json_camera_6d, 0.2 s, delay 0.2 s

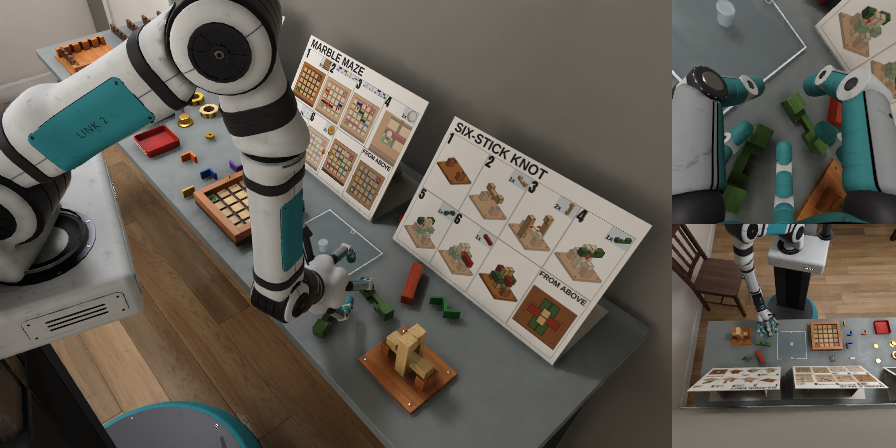R 13 107 1034, 39 1 92, 72 63 -31, 66, tips 0 -41 147, 39 -13 147, 24 33 146, -24 33 147, -39 -12 147. Base. Camera 862, 0 -72 -69
{"arm": {"position": [0.013, 0.107, 1.034], "rotation": [0.581, -0.779, -0.236, 0.717, 0.627, -0.305], "gripper": 0.066, "thumb": [0.000, -0.041, 0.147], "index": [0.039, -0.013, 0.147], "middle": [0.024, 0.033, 0.146], "ring": [-0.024, 0.033, 0.147], "little": [-0.039, -0.012, 0.147]}, "base": [0.000, 0.000, 0.000]}

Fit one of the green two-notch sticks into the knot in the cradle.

{"arm": {"position": [0.012, 0.128, 1.052], "rotation": [0.581, -0.779, -0.236, 0.716, 0.627, -0.307], "gripper": 0.066, "thumb": [0.000, -0.041, 0.147], "index": [0.039, -0.013, 0.147], "middle": [0.024, 0.033, 0.147], "ring": [-0.024, 0.033, 0.147], "little": [-0.039, -0.012, 0.147]}, "base": [0.000, 0.000, 0.000]}
